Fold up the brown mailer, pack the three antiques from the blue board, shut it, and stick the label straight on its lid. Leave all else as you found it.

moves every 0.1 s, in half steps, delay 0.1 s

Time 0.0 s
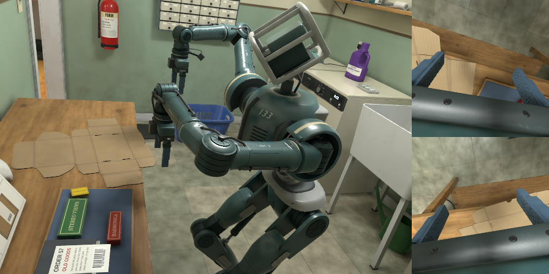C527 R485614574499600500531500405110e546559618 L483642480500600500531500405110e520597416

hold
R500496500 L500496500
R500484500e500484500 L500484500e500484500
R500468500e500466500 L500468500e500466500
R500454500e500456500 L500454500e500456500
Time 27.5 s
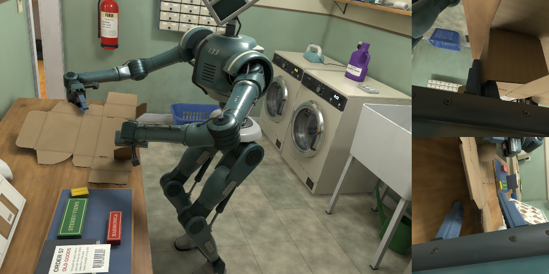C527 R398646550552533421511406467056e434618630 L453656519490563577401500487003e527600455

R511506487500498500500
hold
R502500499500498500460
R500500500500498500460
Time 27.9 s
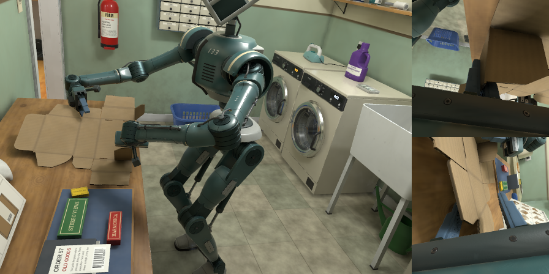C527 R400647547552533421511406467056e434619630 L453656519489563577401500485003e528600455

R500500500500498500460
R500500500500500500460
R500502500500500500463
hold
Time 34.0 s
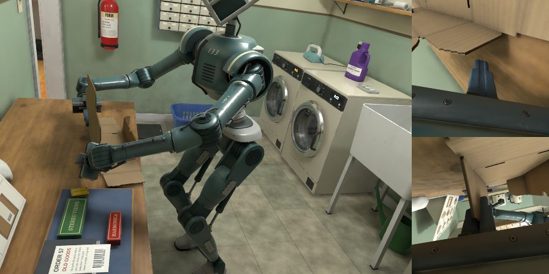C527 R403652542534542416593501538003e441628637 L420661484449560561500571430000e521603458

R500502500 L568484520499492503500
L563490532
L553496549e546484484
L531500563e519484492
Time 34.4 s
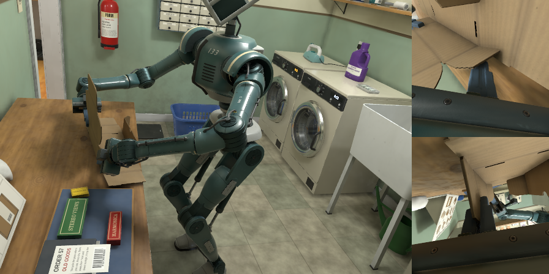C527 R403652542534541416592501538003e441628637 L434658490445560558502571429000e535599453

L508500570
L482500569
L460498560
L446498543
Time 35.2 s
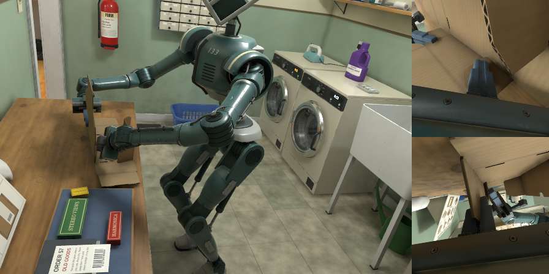C527 R403652542533542415593501536003e442628638 L422658508446560559502571430000e520600458

L531474504
L545452503498500501500
L540436499497506504500
L540444490487520509500
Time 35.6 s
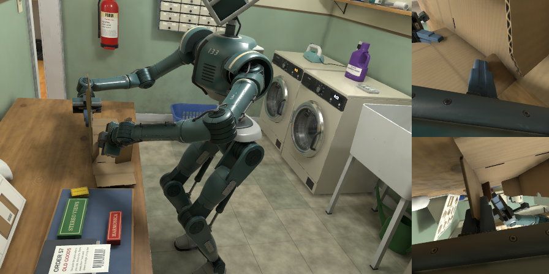C527 R403652542533542415593501537003e442629638 L428651508445560559501570429000e527593454

L547464482476536515500
L551476477470548521500e533486489
L555480475467554522540e529486491
L557482474467554522540e532486492
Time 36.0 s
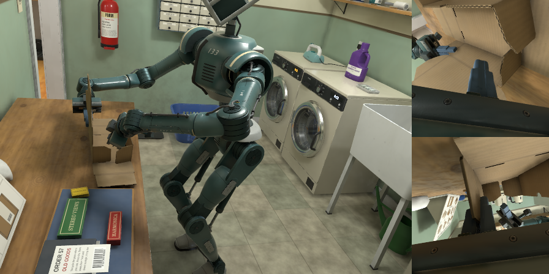C527 R403652542533542415593501537003e442629638 L438643504455564562472555421000e535589451

L557490471467554522540e530488493
L554502469466554525540
L554512469466554525532
L554518469467554522500
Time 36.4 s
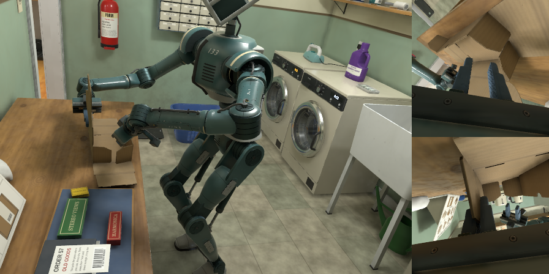C527 R403652542533542415593501537003e441629638 L450642498467573560434527430035e542588450

L551516468467550522500
L540512474473540517500
L529510482482528512500
L514506492489516506500
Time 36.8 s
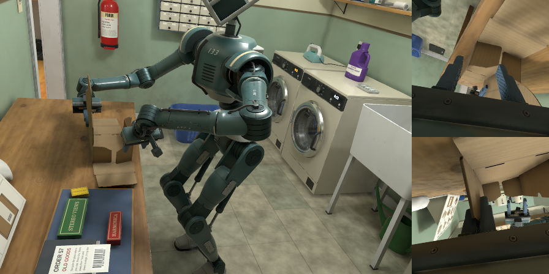C527 R403652542533542415593501537003e441629638 L460645492475581553412503453054e547587449

L504502498
hold
hold
L489520506502502499500
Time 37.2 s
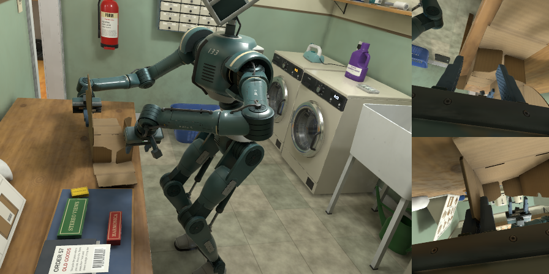C527 R403652542533542415593501537003e441629638 L461645492476582552410500457054e547587449

L477542512500506500500e463510504
L467560522500510500500
L462560532500510500500
L465542548500506500500
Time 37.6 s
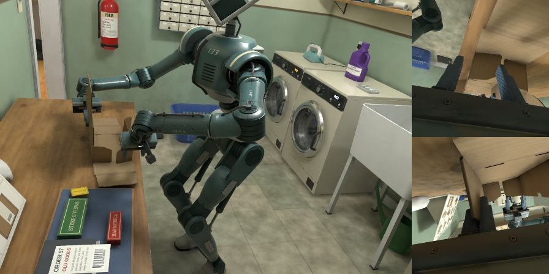C527 R403652542533542415593501537003e441628638 L456654495479582553407500462054e537591451

L470518562
L477504567
L483502566
L493500558e472498508
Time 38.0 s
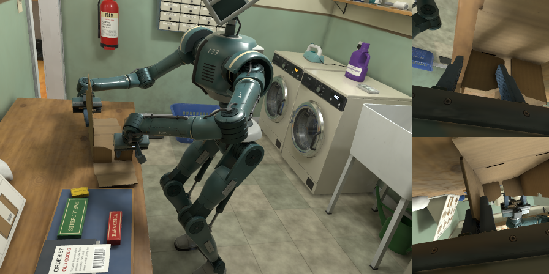C527 R403652542533542415593501537003e441628638 L450659508479582553407500464054e528594453

L503500544500500500460e484494504
L504498525500500500460
L503500510500500500460
L500500500501500502460
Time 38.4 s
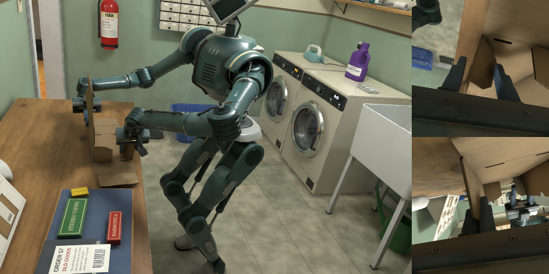C527 R403652542533542415593501537003e441628638 L450658516480582553407500464036e526593454

hold
hold
L500500500
hold
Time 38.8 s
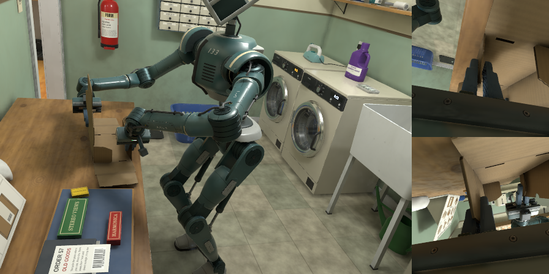C527 R403652542533542415593502537003e441628638 L450658516479582554407500464008e527593454

hold
L498500501500502500500
L498500501500502500512
hold
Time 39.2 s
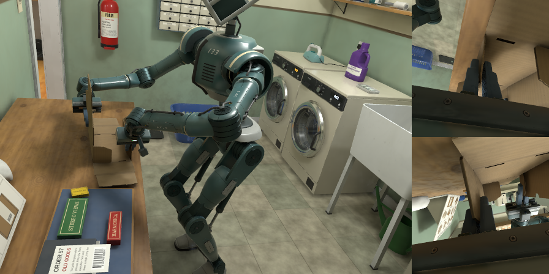C527 R403652542533542415593502537003e441628638 L450658516479582554407500463011e526593454

hold
hold
L504496498
L508474485
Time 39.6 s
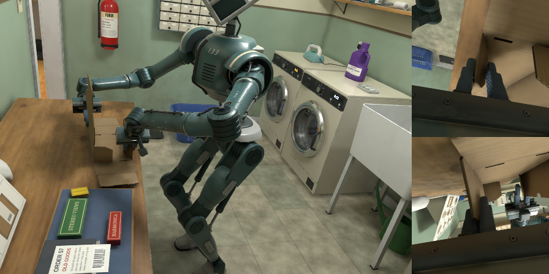C527 R403652542533542415593501537003e441628638 L450658516479582554407500464020e527593454

L512448464
L516428446503494496500
L517420434508484494500
L507438428515466485500
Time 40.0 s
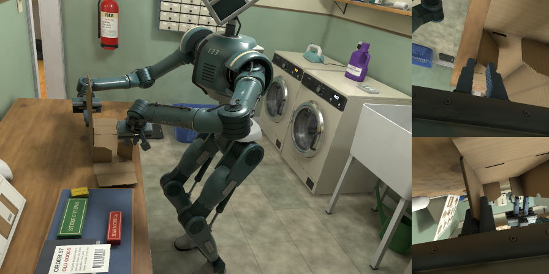C527 R403652542533542415593501537003e441628638 L453644505478581554409503459020e535588451

L496464425524448478480e541486492
L491478423529438473500e537488494
L492484422529434473500e534492495
L495494423529434473500e535500497
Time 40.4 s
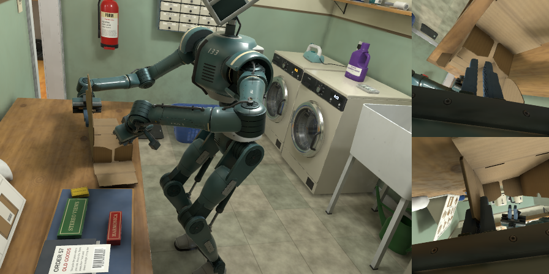C527 R403652542533542415593501537003e441628638 L452638489468575558437528428001e544585449

L500508423529436473500e533502498
R499500503497500499500 L501516422529436473500e529500498
R498498505492500498500 L504518423529436473500
R497496506489500497500 L504520423528436476500
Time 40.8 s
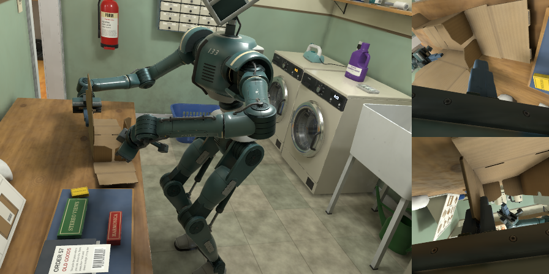C527 R403652543533539414593501537003e442629638 L452641472455571555484554417000e550586449

R498494505489500497500 L503526426528438476500
R498494505487500498500 L501550438523448479500
R498496505486500496500 L501574456517462484500
R497496504488500495500 L500580479509480491500
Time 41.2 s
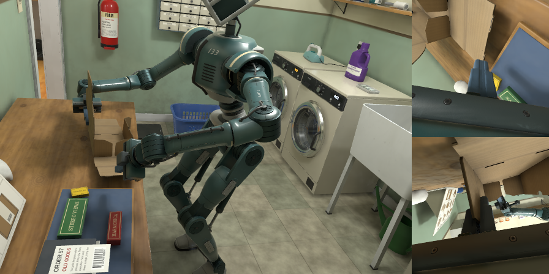C527 R402651544534531411593502536003e443631638 L453651459446570547524567429000e552589449

R497496504489500497500 L499568494e481520503
L498538501
L501514502
hold
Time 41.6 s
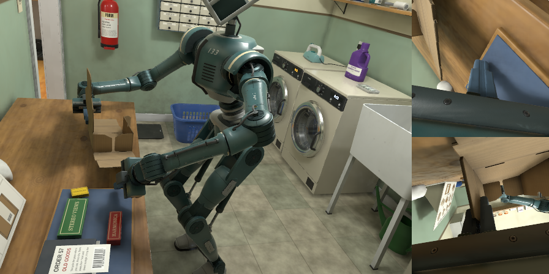C527 R402650545535527410593502536003e444631638 L453660458446570547527567431000e549592450

hold
L491498525500498500500
L482496551
L477482567
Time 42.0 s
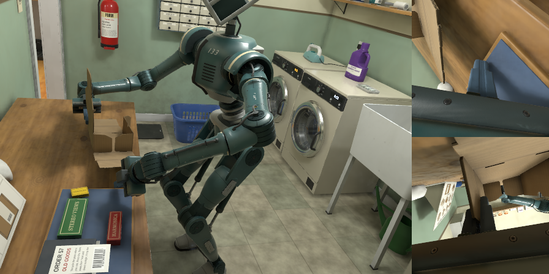C527 R402650545535527410593502536003e444631637 L451660464445570546527567431000e549591450

L476466570
R501502497504500503500 L473446569e489470497
R502506495510500506500 L472432567497500499500
R502506492513500507500 L471430572494500497500
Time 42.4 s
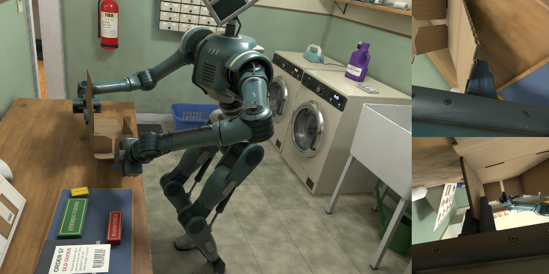C527 R402651544534531411593502536003e443631638 L445649478445570545527566430000e546586449

R505506493514500506500 L471436577488500495522
R505506493514498506500 L469450578483500493500
R503508494514498506500 L468462576477500492500
R500506496510500506500 L475484563474500489500e425454517
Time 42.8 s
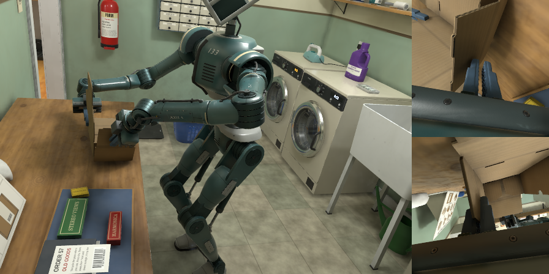C527 R403652542533541415593501537003e442629638 L438638496450579534530553421021e536577450

L482502546473498487534e432456521
R500502500 L488516533473498487500
L490520524472500490500
L493524517472500490500
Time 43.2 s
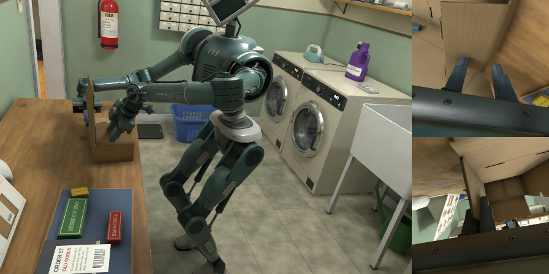C527 R403652543533541415593502537003e442629638 L436641502456588518534535413048e521570455

L496528514474500489514
L498532508473500487500
L498532508471500488500
L498536505471500488494
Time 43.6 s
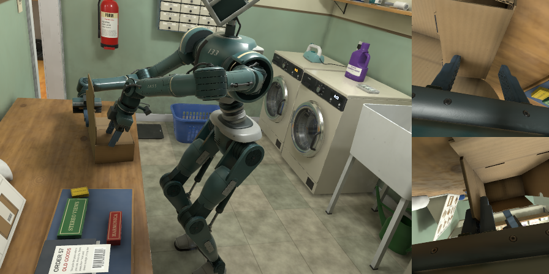C527 R403652542533542415593502537003e442629638 L435647505464593496536510407062e510567462

L501540502471500488484e446498538
L503546496471500488500e448502539
L504550491474500489484e455510535
L508552485484500491500e471520522
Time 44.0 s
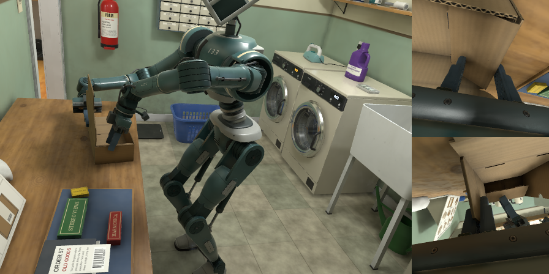C527 R403652543533542415593502537003e442629638 L435655503471593479537490407040e499568469

L509550484493500495469
L506534486502500499500
L506520490510500502500
L507520492510500502500
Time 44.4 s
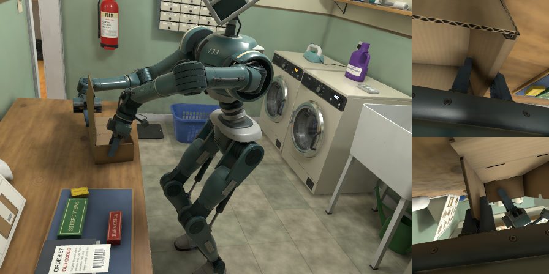C527 R403653543532542415593502536003e442629638 L436659502470593480537492407023e500570468

L505520493509500500500
L503520494506500499500
L504518495506500499500
hold
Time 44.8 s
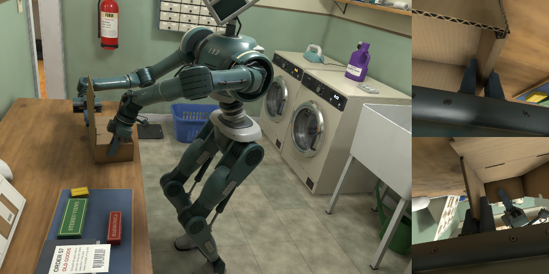C527 R403652543532542415593502536003e442629638 L436659501467594487537500407012e504571465

L504518495
L503526496
L504534495
L504538495
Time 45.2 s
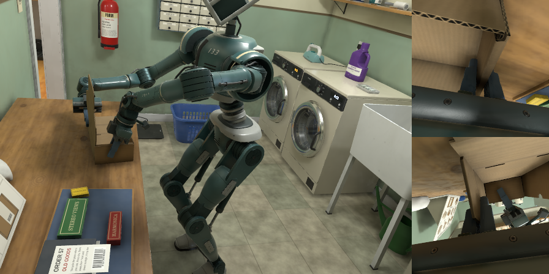C527 R403652543532542415593502537003e442629638 L436661501467594488537501407011e504573465

L504536498
R500500500500500500500
hold
L502510499499500498500
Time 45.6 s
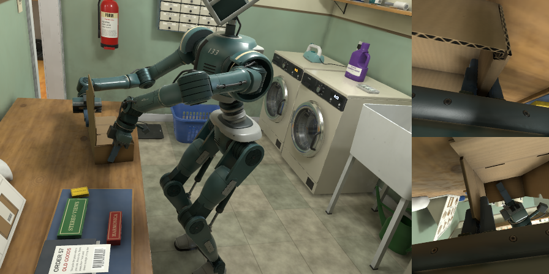C527 R403652542533542415593502537003e442629638 L436664501468594488537501407010e503575465

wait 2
L504500498
R499500498500500500519 L504492498499502498495
L501492497499502498495
L497494499500500500495
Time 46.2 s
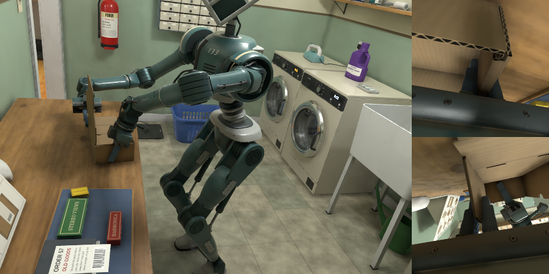C527 R403652542533542415593502537020e442629638 L437663501468594488537500407009e503574465

L498498501
R498500505
R491488525
R480476552
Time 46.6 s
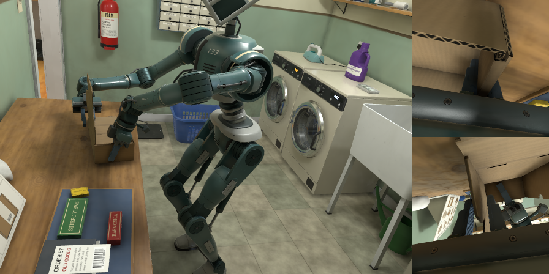C527 R402651544533542415593502537022e441628639 L437663501468594488537500407009e503574465

R469462578
R462456591501502497500 L500500500500500500500
R466464573508514485500e492472548
R475480543515526469500
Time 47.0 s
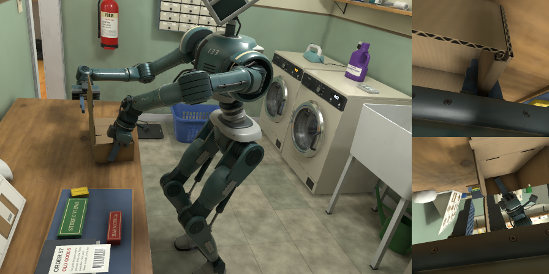C527 R395643561531543415595497532022e440623650 L437663501468594487537500407009e503574465

R481494515520536457500
R485502501522542452478
R486506499525546450500
R487506498525546450500
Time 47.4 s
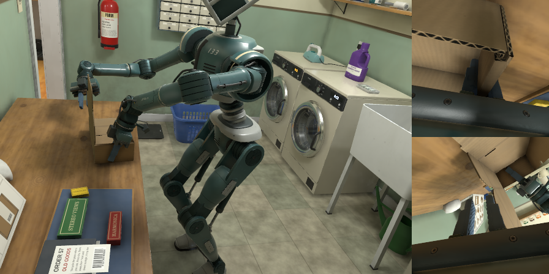C527 R392642563521548415592461501010e440621654 L437663501468594487537500407009e503574465

R486504496524546448500
R485504497524546448500
R485504497525546450500
R489508492523544454500e487480498
